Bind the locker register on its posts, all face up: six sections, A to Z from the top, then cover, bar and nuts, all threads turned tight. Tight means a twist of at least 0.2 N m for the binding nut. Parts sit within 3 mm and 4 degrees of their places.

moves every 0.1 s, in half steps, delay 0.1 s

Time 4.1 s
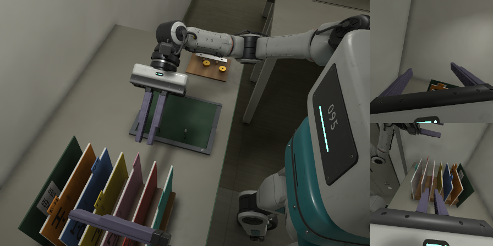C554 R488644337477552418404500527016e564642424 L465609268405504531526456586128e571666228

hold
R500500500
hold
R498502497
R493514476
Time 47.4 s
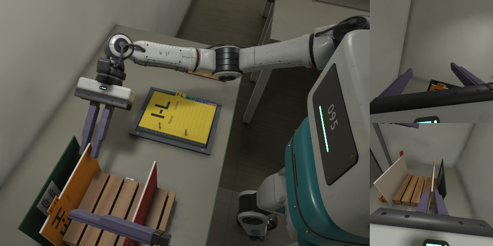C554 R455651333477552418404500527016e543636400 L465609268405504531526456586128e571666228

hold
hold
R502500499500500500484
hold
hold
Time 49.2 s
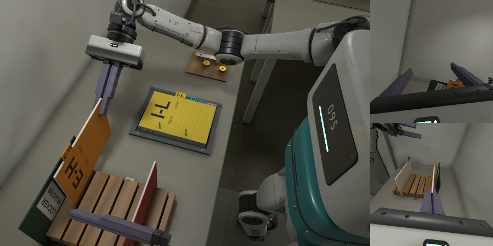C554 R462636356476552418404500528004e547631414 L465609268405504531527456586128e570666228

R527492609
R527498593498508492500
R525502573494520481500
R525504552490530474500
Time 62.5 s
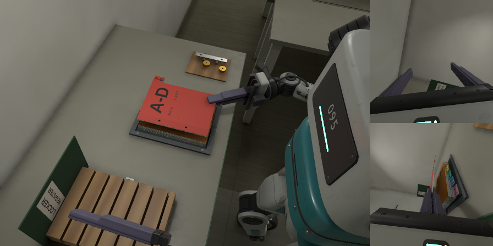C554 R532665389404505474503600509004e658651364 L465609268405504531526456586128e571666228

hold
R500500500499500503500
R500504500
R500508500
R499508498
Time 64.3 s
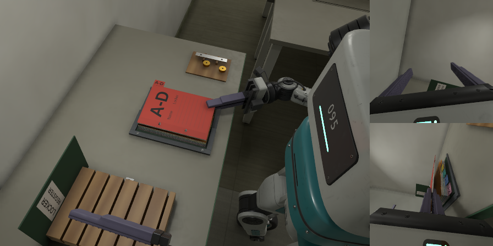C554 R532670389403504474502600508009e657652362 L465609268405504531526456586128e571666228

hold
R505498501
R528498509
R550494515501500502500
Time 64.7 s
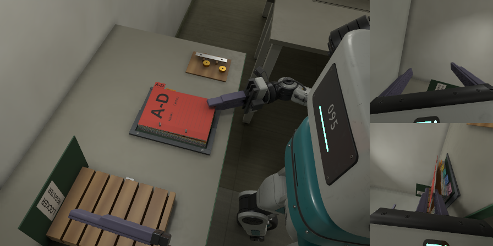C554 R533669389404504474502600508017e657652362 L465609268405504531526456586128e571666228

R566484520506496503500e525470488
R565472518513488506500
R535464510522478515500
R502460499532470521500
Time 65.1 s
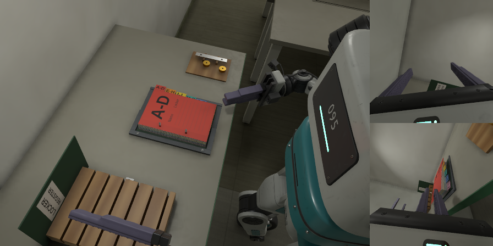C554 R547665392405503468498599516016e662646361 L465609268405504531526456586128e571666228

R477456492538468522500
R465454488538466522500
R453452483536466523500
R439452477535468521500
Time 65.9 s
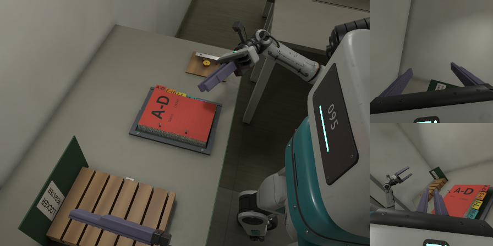C554 R523645384432507427450569553016e640659404 L465609268405504531526456586128e571666228

R397474460531474519500e354498574
R396478458530474517500e349488554
R395482456528476516500e348476536
R395488454528476516500e350470516
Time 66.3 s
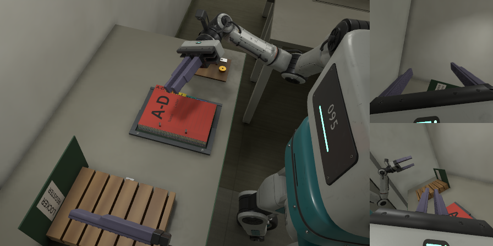C554 R500639376448518417430547554016e608658422 L465609268405504531526456586128e571666228

R397492453528476516500e353464496
R396496451528476516500e357454480
R394500448530476517500e361446466
R397504444531474519500
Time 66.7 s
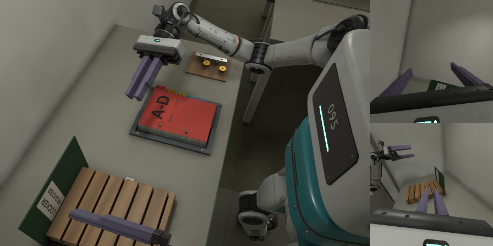C554 R477637366462531413415526547016e575650423 L465609268405504531526456586128e571666228

R401510439533472518500
R406514436533474518500
R421520434525480516500
R442528434515486510500
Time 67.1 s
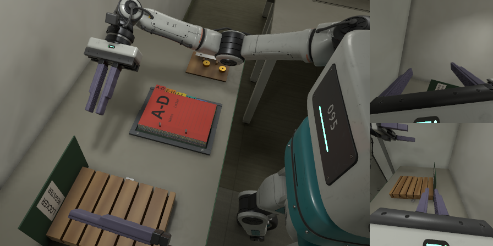C554 R455639354474548416405504531016e547632412 L465609268405504531526456586128e570666228

R463536436507494505500
R479538438
R487534445
R489528453
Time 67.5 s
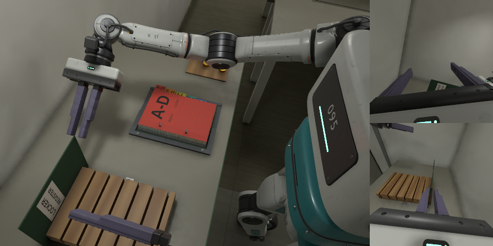C554 R448646342477551417404500527016e537625401 L465609268405504531526456586128e570666228

R493518467
R496510481
hold
hold
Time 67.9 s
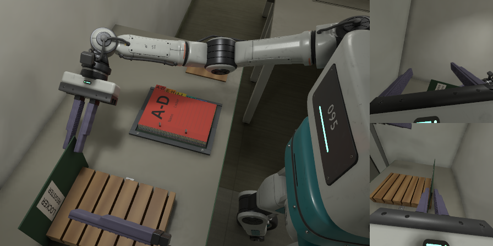C554 R446650336476551417404500527016e536626396 L465609268405504531526456586128e570666228

R500500500500500500484
hold
hold
R500500500
hold
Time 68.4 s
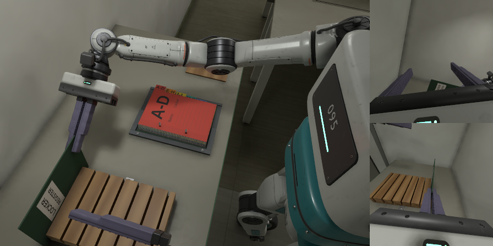C554 R446650336476551417404500527002e536626396 L465609268405504531526456586128e570666228

hold
hold
R501488506
R504470516
R509454536
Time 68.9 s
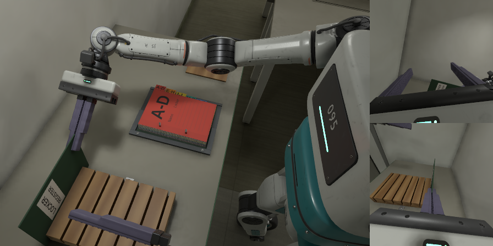C554 R446648337476552418404500528002e536626397 L465609268405504531526456586128e570666228

R515446558
R522448584e514492545
R528458601
R529474612
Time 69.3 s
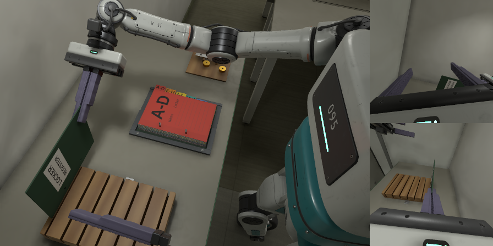C554 R451637352476552418404500528002e538624405 L465609268405504531527456586128e571666228

R530482617
R531488616
R533494615
R533498594497512490500
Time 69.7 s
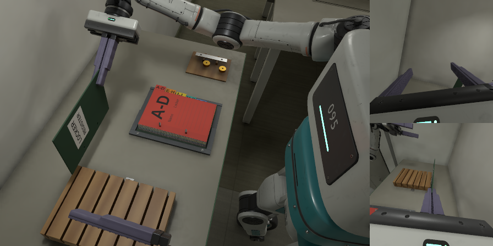C554 R458634377476551417404500527002e544621417 L465609268405504531526456586128e571666228

R529500564492528474500
R533506541486538467500e555546536
R541508532483540466500
R550510531479540468500
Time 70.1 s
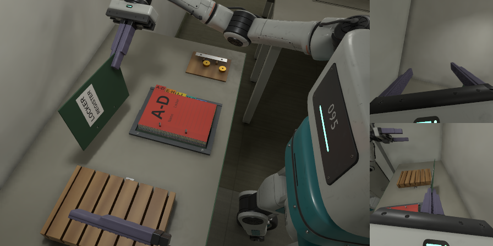C554 R466634391467550420414520548002e554626427 L465609268405504531526456586128e571666228

R557510527478540469500
R566516522474540471500
R573518518471540473500
R577520514470538476500e621546514
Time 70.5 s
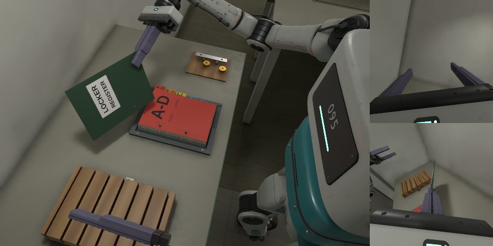C554 R480637397453545424441547565002e576637435 L465609268405504532527456586128e571666228

R579524510471536477500e614558486
R581528505468536479500e619560467
R583530501467536482500e628554455
R584532498466536485500e634548435
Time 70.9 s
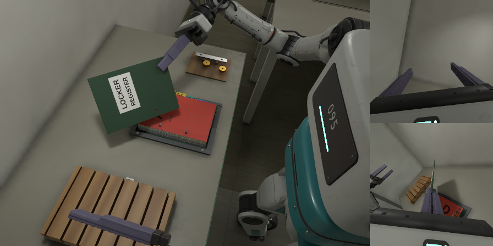C554 R497642399437536431470570564002e603649433 L465609268405504532527456586128e571666228

R586536493463538487500e638542410
R585540488462540490500e643528391
R582544486462540494500
R577546481461538497500
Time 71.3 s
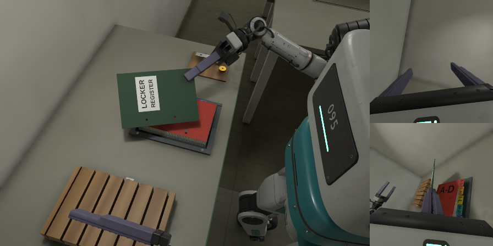C554 R517650397420524445494588548002e634657414 L465609268405504531526456586128e571666228

R569546477462538498500
R555542476466536501500
R540536477471530502500
R526528481479522503500
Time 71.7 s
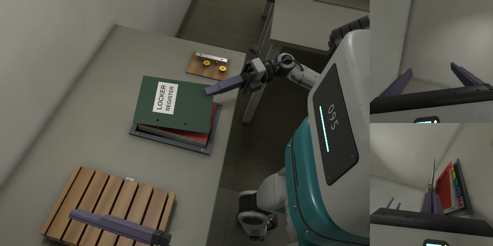C554 R531660392406511466504598522002e655655376 L465609268405504531526456586128e571666228

R514520485486514503500
R507512492492508502500
hold
R500500500498500501500
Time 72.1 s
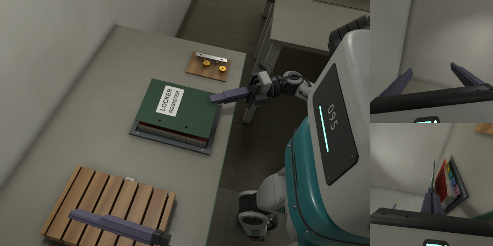C554 R533664389403507475504599512002e657651359 L465609268405504531526456586128e571666228

R500500500
hold
hold
R500502500
R500506500
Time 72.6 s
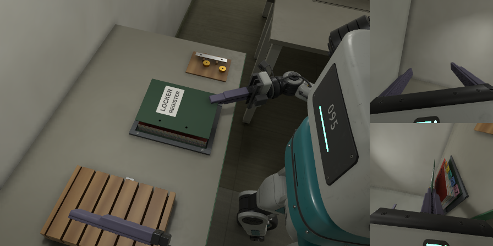C554 R533664389403506475503599512002e656651358 L465609268405504531526456586128e571666228

R500508500
R500508500
R500510500
R500512500
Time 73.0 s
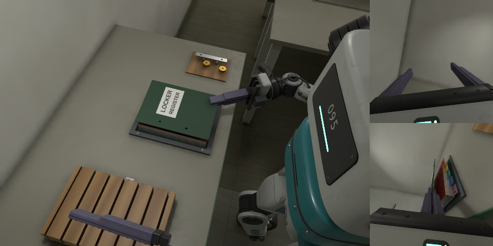C554 R534665389403506475503599512002e656651358 L465609268405504531526456586128e571666228

R500512500
R500508500
R500504500
hold
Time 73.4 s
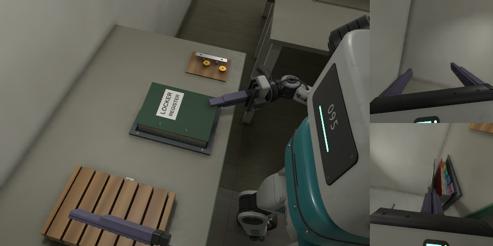C554 R533668389403506475503599512002e655651358 L465609268405504531526456586128e571666228

hold
R500500500500500500514
hold
hold
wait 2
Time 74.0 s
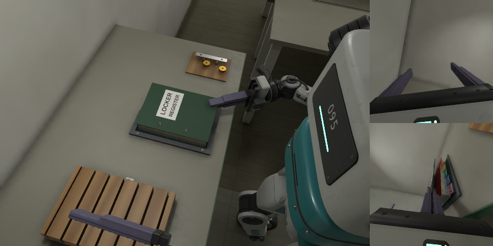C554 R533668389403507475504599512012e655651358 L465609268405504531526456586128e571666228

hold
hold
R516498504
R542496513
R566494531
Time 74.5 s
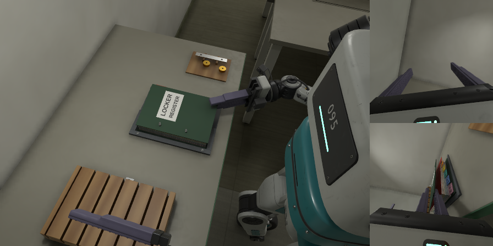C554 R535668389403506475504599512016e656651358 L465609268405504531526456586128e571666228

R580490551
R567486565517498506500
R540482574544496512500
R519484579560498508500
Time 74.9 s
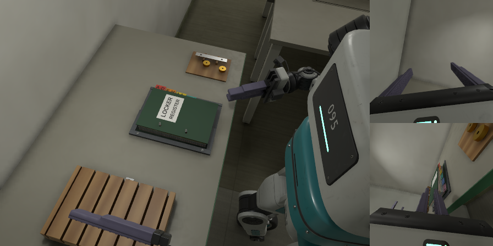C554 R550666399403506475502598517016e662645360 L465609268405504531527456586128e571666228

R511486579563502497500e502506536
R507488581562504488500e508498539
R505490582562504483500
R501494582563502480500e507496556
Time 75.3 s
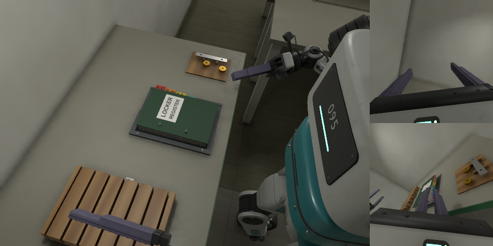C554 R554663417404520481504580560016e663646369 L465609268405504531526456586128e571666228

R498498582562498479500e492510555
R496500578559494478500e490506563
R494506575557492475500e498490573
R489514573550496467500e494486582
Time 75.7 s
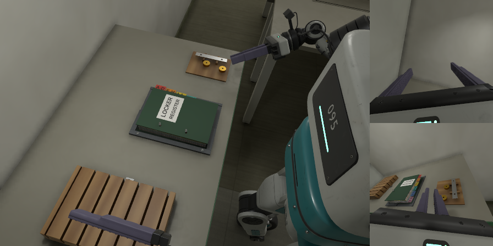C554 R555662435410542493513542590016e663646383 L465609268405504531526456586128e571666228

R484518576542502460500e475494590
R480518562528508461500e470492589
R482520540516514463500e475482581
R486518520510514473500
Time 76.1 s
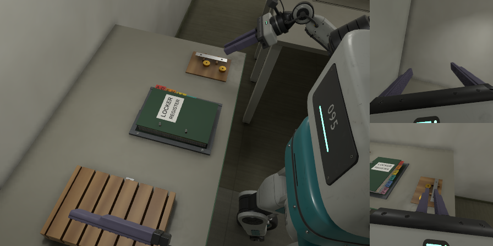C554 R551665451426566509519508598016e660644403 L465609268405504531526456586128e571666228

R487514505505510485500
R490508499503504494500
hold
hold
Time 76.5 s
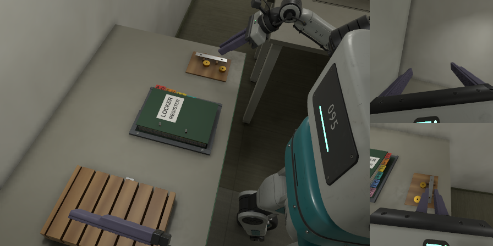C554 R548668453437575518527500596016e656642412 L465609268405504531526456586128e571666228

R502502499
hold
hold
R502502499
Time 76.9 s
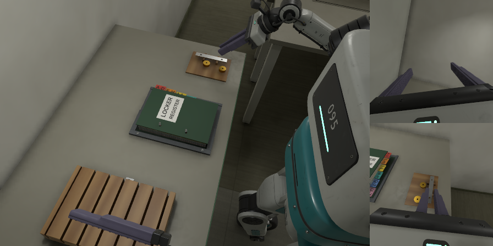C554 R549669453437575518527500596016e656642412 L465609268405504531526456586128e571666228

hold
hold
R500500500500500500511
hold
hold
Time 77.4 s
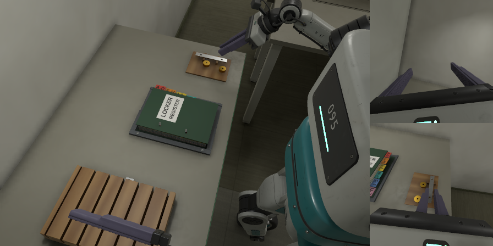C554 R549669453437575518527500596016e656642411 L465609268405504531526456586128e571666228

hold
hold
R489510501
R477526504500502500500
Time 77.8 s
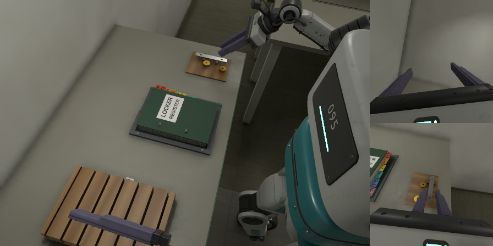C554 R549669453437575518527500596027e656642411 L465609268405504531526456586128e571666228

R473532506
R475530505
R481522504
R488514502
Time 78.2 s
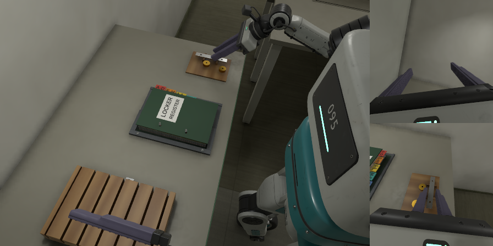C554 R543676454437575518528500596027e653644413 L465609268405504531526456586128e571666228

R495508503
R498502501
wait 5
R498498501
hold
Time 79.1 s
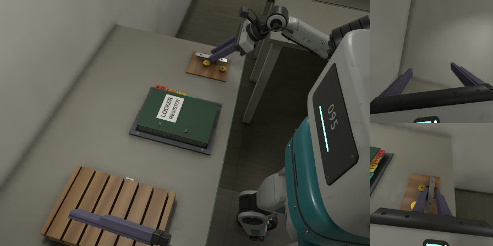C554 R542677455437575518528500596027e652645414 L465609268405504531526456586128e571666228

hold
R500500500499500498473
hold
R500500500500500500500
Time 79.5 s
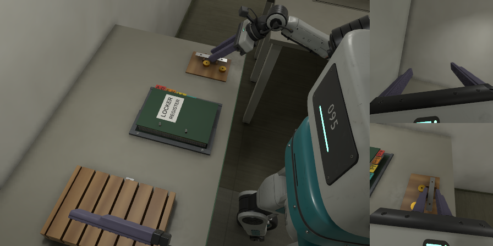C554 R542677455437576518528500596027e651645415 L465609268405504531526456586128e571666228

hold
hold
R496488498
R489468493
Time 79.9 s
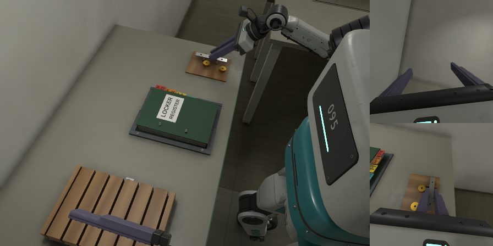C554 R542677455437576518528500596017e651645415 L465609268405504531526456586128e571666228

R469456478
R449454462
R430458446
R420466428
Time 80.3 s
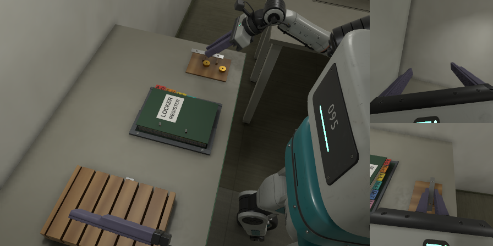C554 R535668450437576518528500596017e646644421 L465609268405504531526456586128e571666228

R418476418
R423482410
R431488403
R440492398
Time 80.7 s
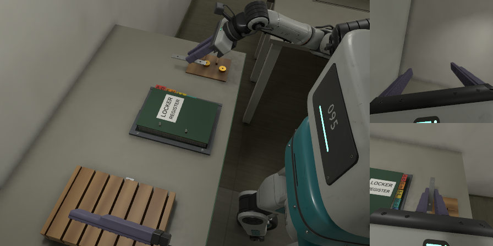C554 R517663433438576519528499596017e626641435 L465609268405504531526456586128e571666228

R450494393
R458498386
R470500379e390536461
R481500377498498501500e395512470
